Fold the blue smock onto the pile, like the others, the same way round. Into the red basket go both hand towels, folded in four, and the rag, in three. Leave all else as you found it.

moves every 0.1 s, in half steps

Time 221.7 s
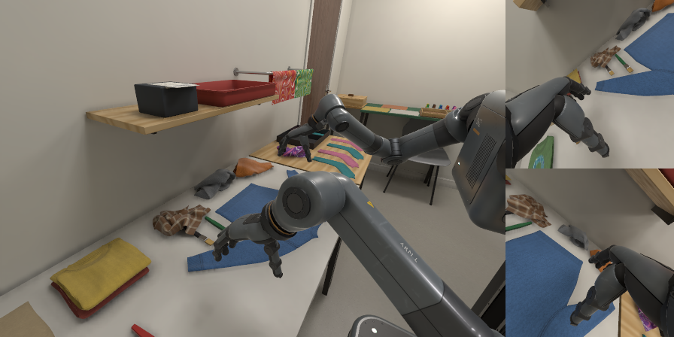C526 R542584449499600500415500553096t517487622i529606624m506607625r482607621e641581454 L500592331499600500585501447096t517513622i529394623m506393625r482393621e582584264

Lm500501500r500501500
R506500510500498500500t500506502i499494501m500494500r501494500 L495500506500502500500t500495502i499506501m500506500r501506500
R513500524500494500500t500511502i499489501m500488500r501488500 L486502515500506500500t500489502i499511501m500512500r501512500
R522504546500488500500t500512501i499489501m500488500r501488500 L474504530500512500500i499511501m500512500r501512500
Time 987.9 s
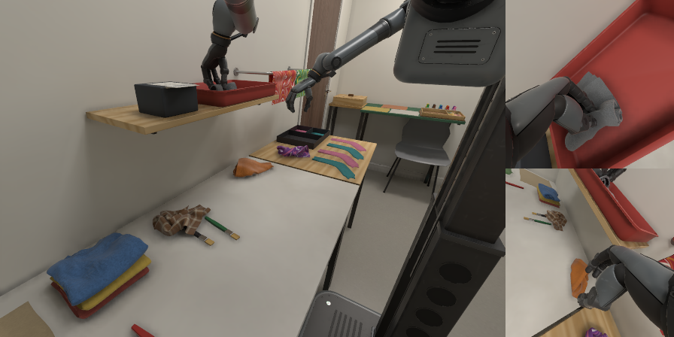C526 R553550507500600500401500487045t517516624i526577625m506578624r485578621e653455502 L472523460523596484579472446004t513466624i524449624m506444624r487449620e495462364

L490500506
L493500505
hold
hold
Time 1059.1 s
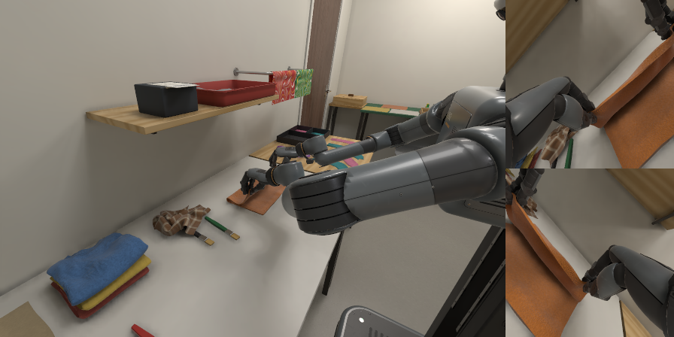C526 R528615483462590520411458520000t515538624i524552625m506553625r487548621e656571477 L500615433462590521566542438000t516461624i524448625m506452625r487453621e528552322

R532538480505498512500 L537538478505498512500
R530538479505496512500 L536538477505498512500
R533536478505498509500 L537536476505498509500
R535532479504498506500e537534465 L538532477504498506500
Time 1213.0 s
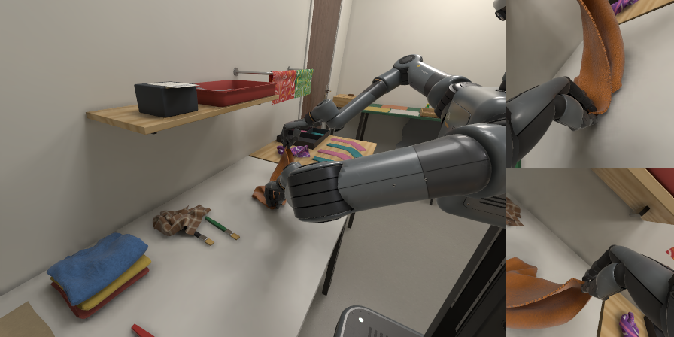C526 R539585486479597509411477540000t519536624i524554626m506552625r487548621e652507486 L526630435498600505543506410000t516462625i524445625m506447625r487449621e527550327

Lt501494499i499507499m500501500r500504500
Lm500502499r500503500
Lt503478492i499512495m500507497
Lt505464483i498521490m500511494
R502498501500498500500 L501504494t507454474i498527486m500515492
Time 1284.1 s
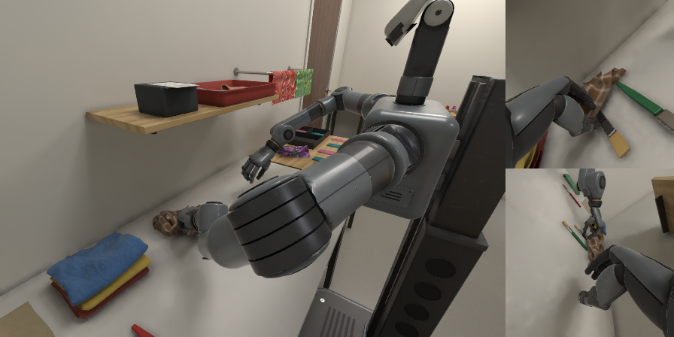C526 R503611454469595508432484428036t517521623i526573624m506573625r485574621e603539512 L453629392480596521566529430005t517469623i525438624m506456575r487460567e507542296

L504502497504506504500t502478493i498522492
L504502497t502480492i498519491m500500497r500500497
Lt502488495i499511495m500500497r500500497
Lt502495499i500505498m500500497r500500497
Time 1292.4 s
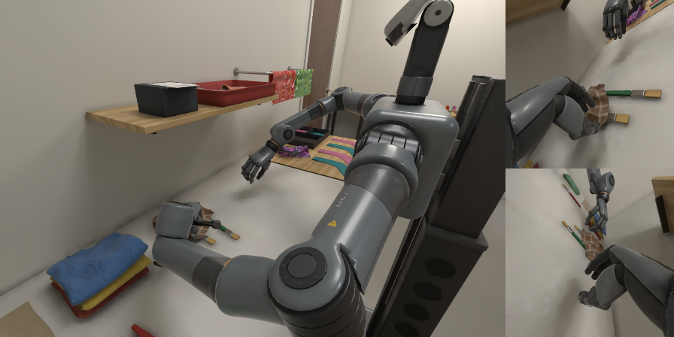C526 R503611454469595508432484428036t517521623i526573624m506573625r485574621e603539512 L457621386497596527513527405029t517476623i526431625m506430624r485430621e518561289

L500514500
L500514500
L500514500
L500512500
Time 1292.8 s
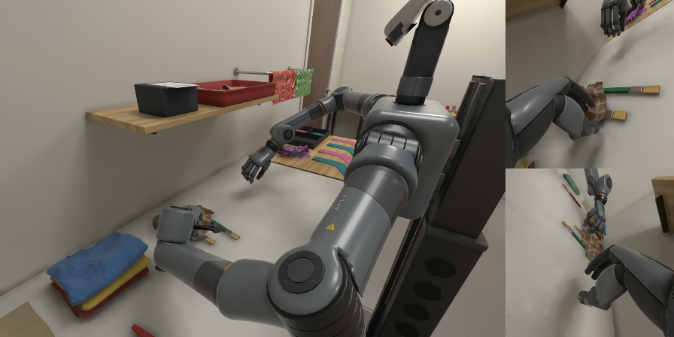C526 R503611454469595508432484428036t517521623i526573624m506573625r485574621e603539512 L457624386497596527513527405029t517476623i526431625m506430624r485430621e518563289

L500510500
L502506501
L502502501
hold
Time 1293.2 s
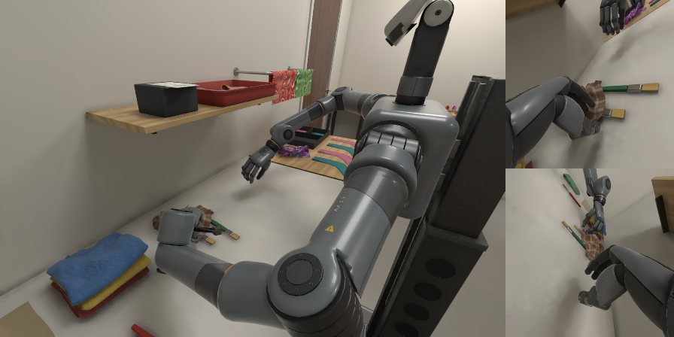C526 R503611454469595508432484428036t517521623i526573624m506573625r485574621e603539512 L457625386497596527513527405029t517476623i526431625m506430624r485430621e518564290

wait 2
L500506500
L500514500
L500516500
L500514500
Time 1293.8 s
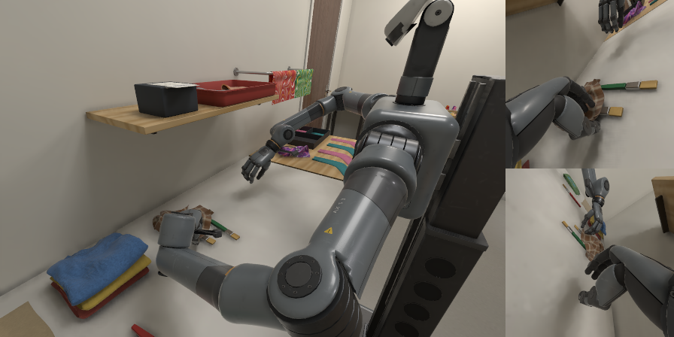C526 R503611454469595508432484428036t517521623i526573624m506573625r485574621e603539512 L457628386497596527513527405029t517476623i526431625m506430624r485430621e518566290

hold
hold
L501500498
hold
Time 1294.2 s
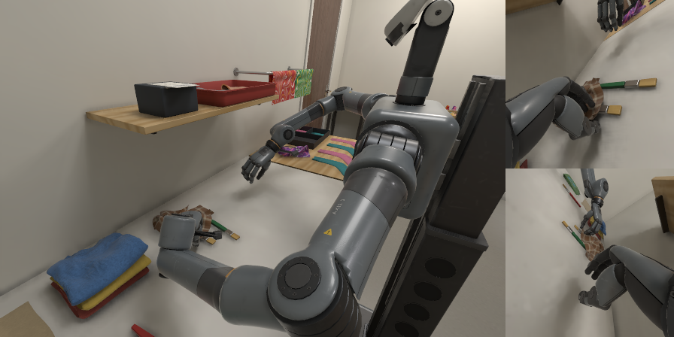C526 R503611454469595508432484428036t517521623i526573624m506573625r485574621e603539512 L457629386497596527513527405029t517476623i526431625m506430624r485430621e519566290

L500500500t500498500i500503500m500502500r500503500
Lt500496500i500505500m500505500r500505500
L498498504r500505500
L499498506503500499500t500496500i500505500m500505500r500505500
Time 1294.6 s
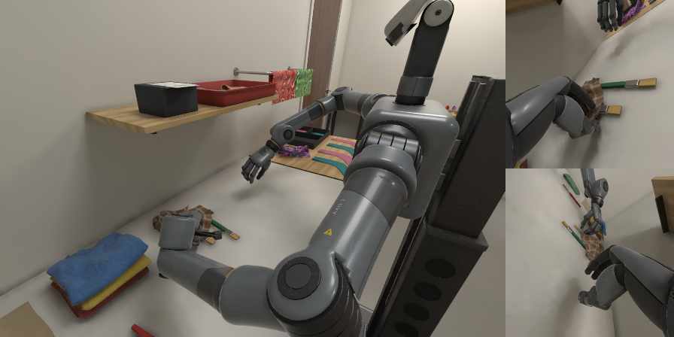C526 R503611454469595508432484428036t517521623i526573624m506573625r485574621e603539512 L457629386497596527513527405022t517473623i525435625m506434624r486434621e518566291

L499498506504500500500i500505500m500505500r500505500
L499498506506500501500t500497500i500505500m500505500r500505500
L499498506t500497500i500505500m500505500r500506500
L501498507504500500500t500497500i500505500m500505500r500506500
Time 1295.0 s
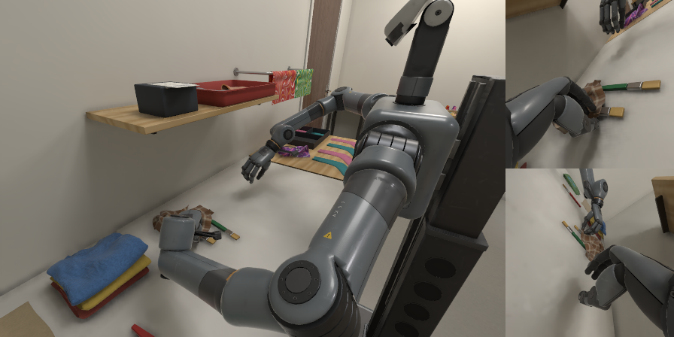C526 R503611454469595508432484428036t517521623i526573624m506573625r485574621e603539512 L457628388497595530513531406013t517470623i525441625m506440625r486440621e519568291

L501498507504500500500t500496500i499505500m500505500r501506500
L500498504504500502500t500496500i499506500m500505500r501506500
L498498504504500502500t500496500i499506500m500505500r501506500
Lt500496500i499506499m500505500r501506500
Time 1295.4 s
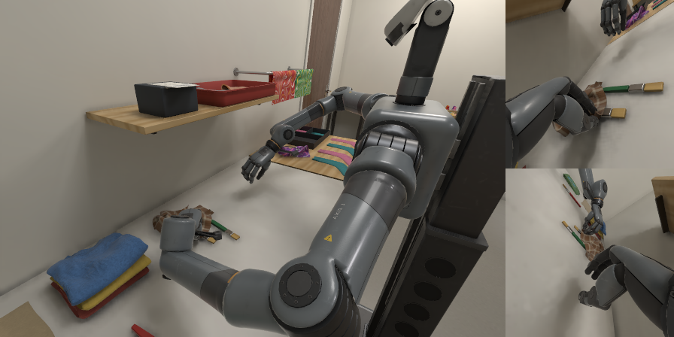C526 R503611454469595508432484428036t517521623i526573624m506573625r485574621e603539512 L457628389496594533513533407002t517465623i524447625m506446625r487448621e519570291

Lt500496501i500506499m500505500
Lt500496500m500505500
Lt500494500
hold
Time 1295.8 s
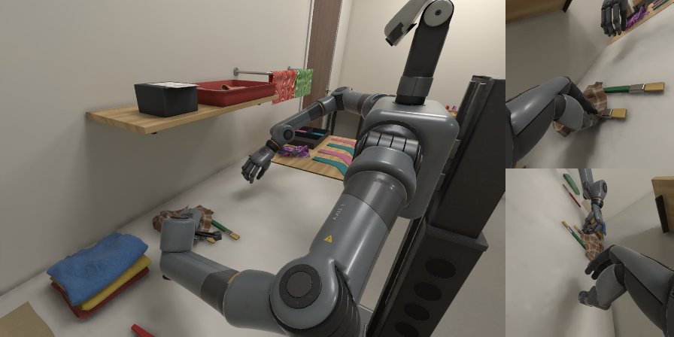C526 R503611454469595508432484428036t517521623i526573624m506573625r485574621e603539512 L457628389496594534513534407000t516464624i524450625m506452625r487452621e520570291

Lt502481494i499511496m500504498
Lt505466485i498519491m500509495
Lt508457475i498525486m500513492
hold
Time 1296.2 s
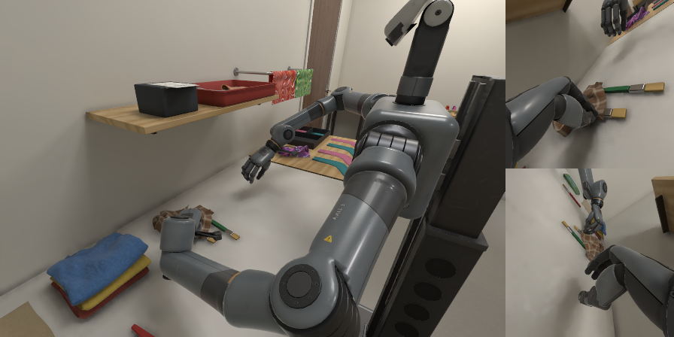C526 R503611454469595508432484428036t517521623i526573624m506573625r485574621e603539512 L457628389496594534513534407000t515457623i523455623m506451625r487452621e520570291

Lt508463477
hold
hold
L500496500
L500492500
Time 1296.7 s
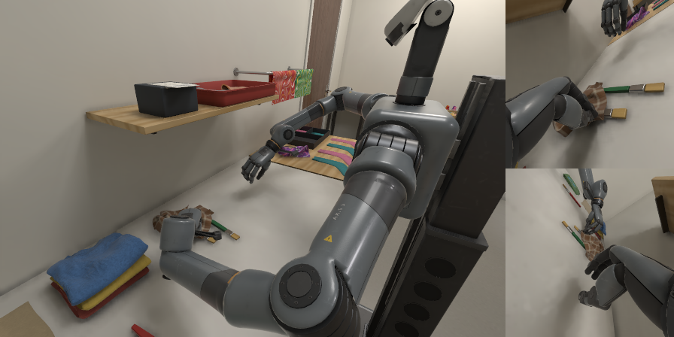C526 R503611454469595508432484428036t517521623i526573624m506573625r485574621e603539512 L457627389496594534513534407000t513455622i523455623m506450626r487452621e519570291

L500488500
L501484498i498520488
L499480497
L498480499
